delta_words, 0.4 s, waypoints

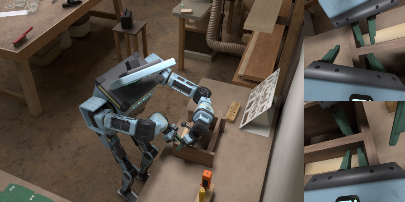R 106 1445 1170, 63 73 -25, -38 1 -92, 20. L 115 1416 1122, -45 89 6, 72 32 62, 86. Base. Camera 2312, -3 68 73, 100 5 0

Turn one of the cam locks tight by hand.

R right 8 up 4 near 6 tipnear 1 cw 1 tipright 3 L left 10 down 6 away 1 tipaway 1 ccw 2 tipleft 4 close 2 B500500500
